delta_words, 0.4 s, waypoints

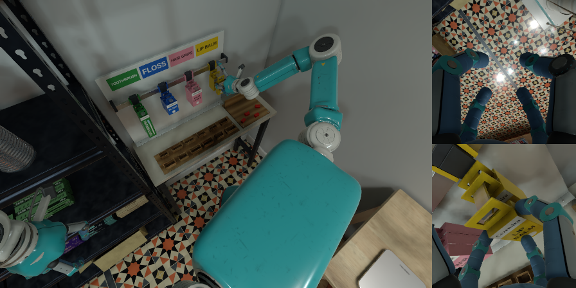R 37 695 775, -51 49 70, 28 87 -40, 124, tips 0 -98 105, 25 0 124, 0 39 123, -25 0 124. L -289 459 26, -1 100 0, 66 0 75, 48, tips 0 31 123, 30 0 124, 0 -30 124, -30 0 124. Base. Camera 976, 1 86 52, 100 -1 0

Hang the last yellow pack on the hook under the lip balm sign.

R left 9 down 2 away 14 tipaway 0 close 1t500499500i486500495m500501500r514500495 L right 0 open 1t500500500i500500500m500500500r500500500 B500500500
